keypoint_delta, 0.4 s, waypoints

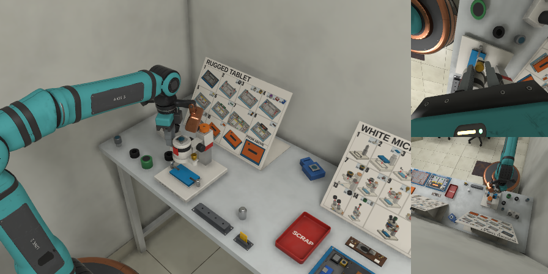R -142 774 970, 1 100 -1, 21 1 98, 25. Base. Camera 934, -2 62 78, 100 3 0

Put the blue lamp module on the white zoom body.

R501456500499499502498499502 B500500500
